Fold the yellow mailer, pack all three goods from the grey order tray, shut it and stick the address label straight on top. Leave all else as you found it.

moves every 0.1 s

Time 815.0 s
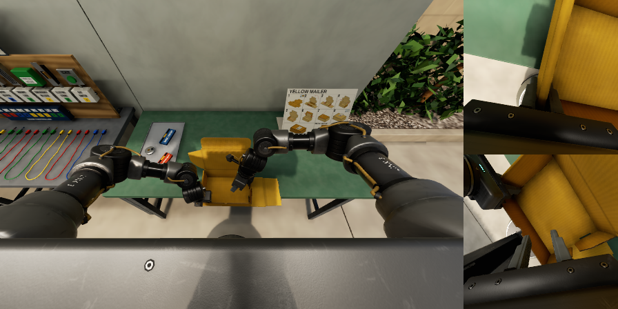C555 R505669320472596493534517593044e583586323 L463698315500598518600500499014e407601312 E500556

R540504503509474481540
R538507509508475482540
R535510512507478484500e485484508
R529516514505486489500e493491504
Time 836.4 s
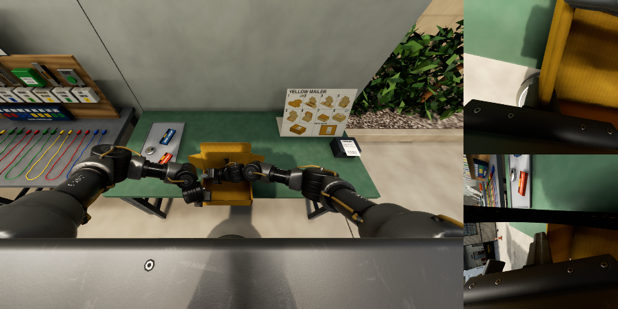C555 R462679339420556520560576525000e572618303 L463699315500598519600500500009e407601312 E500556

R500513502 L500503500
hold
hold
hold
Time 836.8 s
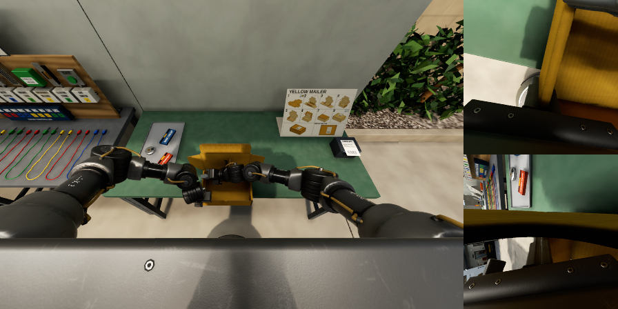C555 R461679339419556519559577525000e572619303 L463699315500598519600500500009e407602312 E500556

hold
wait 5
L499500501499501501510
L499500501499501501503
L498500501
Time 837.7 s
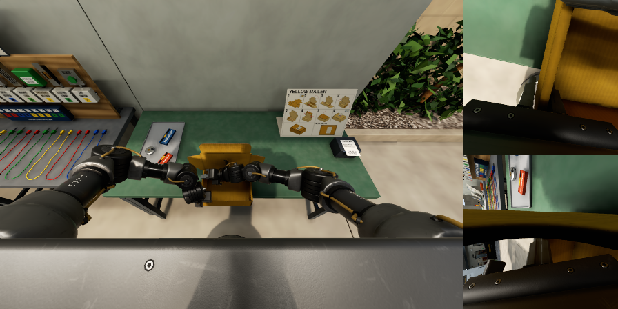C555 R461679339419556519559577525000e572619303 L463699315500598519600500499019e407601313 E500556

hold
hold
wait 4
L499501503
hold
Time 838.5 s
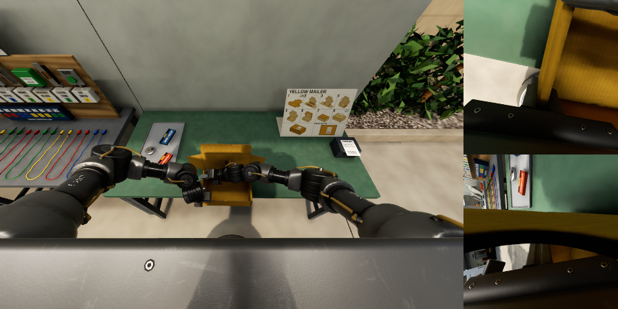C555 R461679339419556520559577525000e572619302 L463699315500598518600500499013e407601313 E500556

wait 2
L499501503500499500497
L499501502500499500508
hold
L500502502499500500497
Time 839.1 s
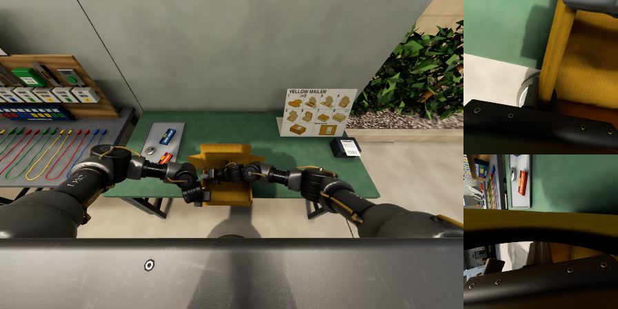C555 R461679339419556520559577525000e572619302 L462699316500598518600500499011e407601312 E500556

L500502502499500500497
hold
L499501501
hold
hold
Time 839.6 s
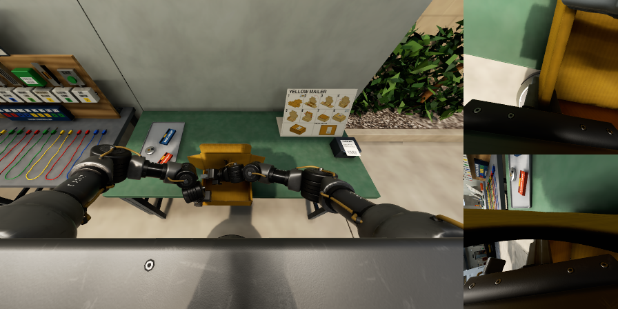C555 R461679339419556520559577525000e572619302 L462699316500598518600500499009e406601312 E500556

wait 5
R502504501
R502499501
R503498498
R504498495e506498502 L499501501500500500500
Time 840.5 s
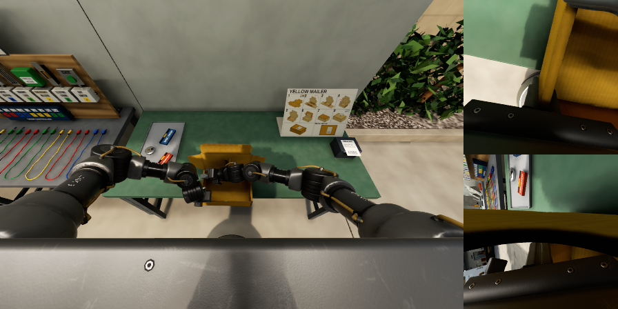C555 R462679338420557520560576525000e573618302 L463699315500598518600500499009e407601312 E500556

R504502494
R502505496
R501508498
R500509499
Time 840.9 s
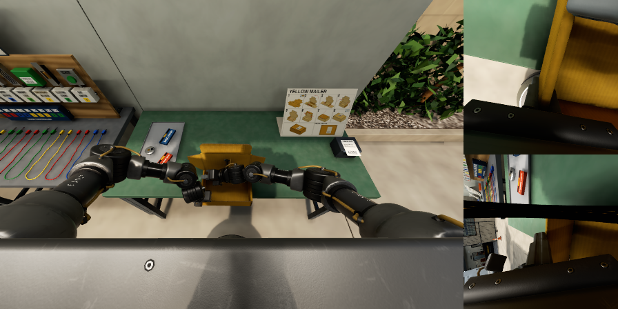C555 R462679337420557520560576525000e573618302 L462699315500598518600500499009e406601312 E500556

R500511499
R500513499
hold
hold
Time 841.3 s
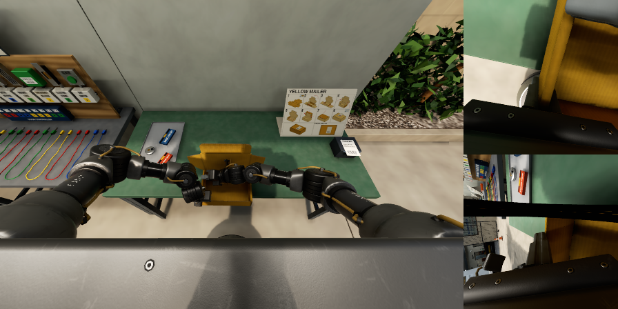C555 R462679338419556520559577525000e573619302 L462699316500598518600500499009e406601312 E500556

hold
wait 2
R501507499
R501503499
R500498499
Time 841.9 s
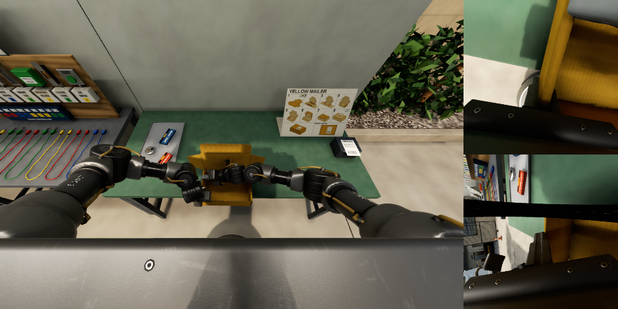C555 R463679337420557520560576525000e574619302 L462699315500598518600500499009e406601312 E500556

R499494499
R498493499
hold
R500499500
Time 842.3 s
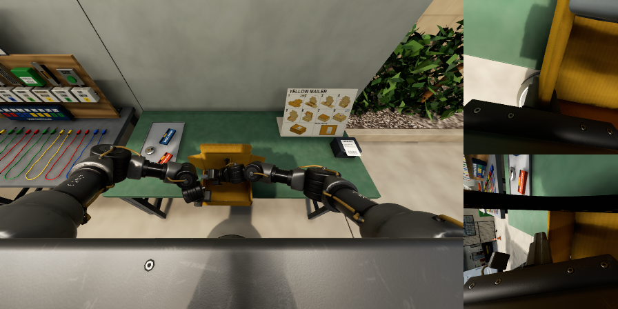C555 R462677337421558520561575524000e574618302 L463699315500598518600500499009e407601312 E500556

hold
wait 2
L500501500500500500511
hold
hold
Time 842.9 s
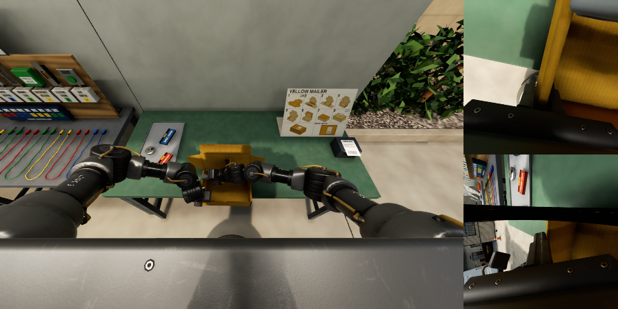C555 R463677337421558520561575524000e574618302 L463699315500598518600500499020e407601312 E500556

hold
L500500500
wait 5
L501499499
hold
hold
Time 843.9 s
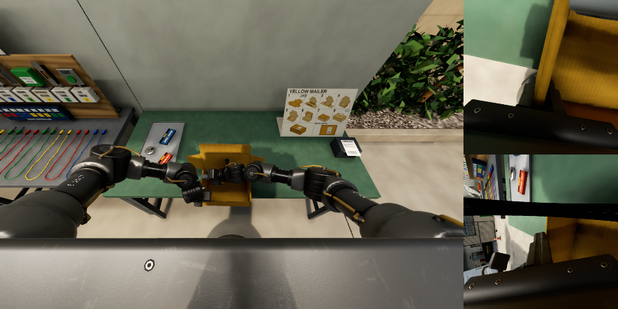C555 R463677337421558520561575524000e574618302 L463699315501598518600500499020e407601312 E500556

hold
L500500500500500501497
L500500500500500501508
hold
L500500500500499500497
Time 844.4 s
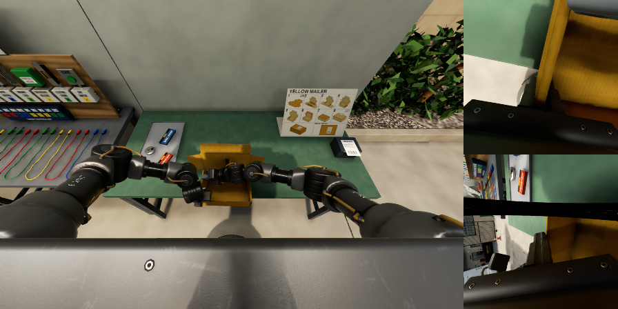C555 R463677337421558520561575524000e574618302 L463699315500598518600500499019e407601312 E500556

hold
hold
hold
L500500500500500500497
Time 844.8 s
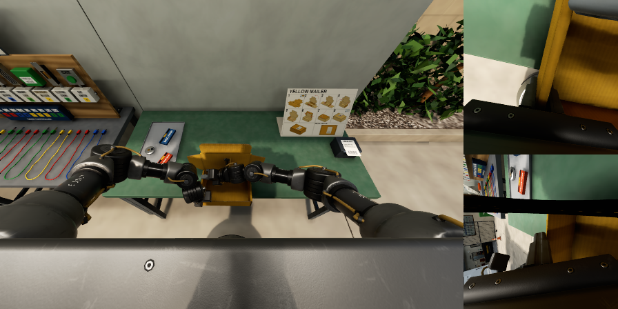C555 R463677337421558520561575524000e574618302 L463699315500598518600500500015e407601312 E500556

hold
L500500500500500500497
hold
L500500500500500500497
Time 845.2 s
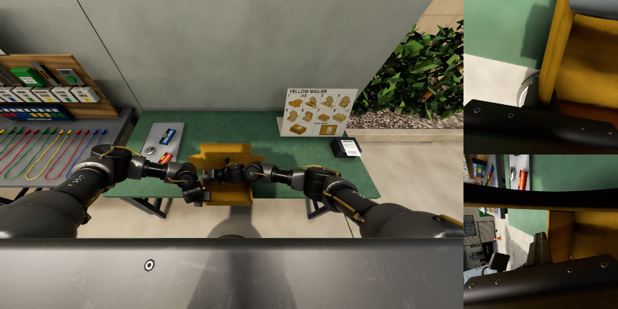C555 R463677337421558520561575524000e574618302 L463699315500598518600500500010e407601312 E500556

hold
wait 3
R500502500
R500504500
R500506500
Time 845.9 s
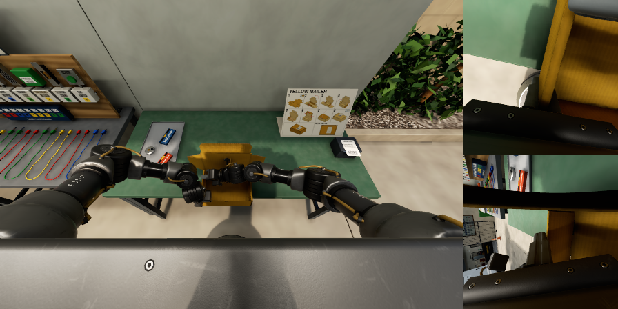C555 R463678337421557520561576524000e574618302 L463699315500598518600500500009e407601312 E500556

R500506500
R500506500
R500508500
R500510500
